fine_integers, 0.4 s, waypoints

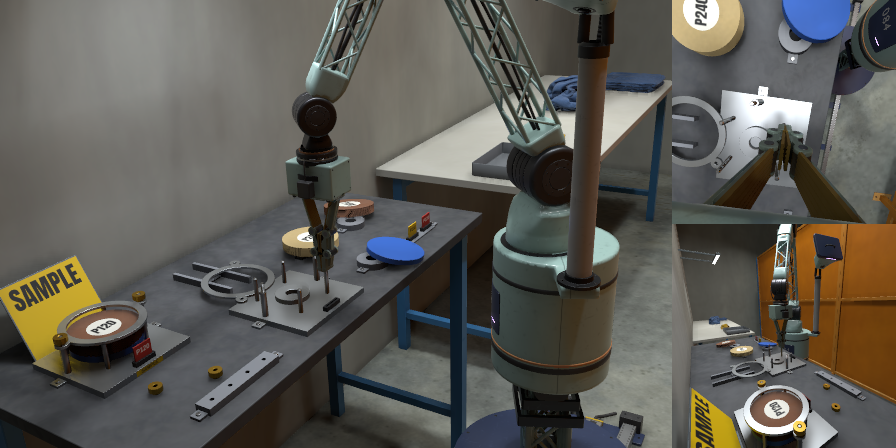R 531 182 946, 0 0 -100, -91 42 0, 0. Base. Camera 256 1657 1619, 15 -92 -36, -99 -14 -6
53059,18205,94563,-16889,26488,45,0,0,0,0

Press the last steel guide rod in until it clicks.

53001,18174,93411,-16878,26484,50,0,-1,15,-2
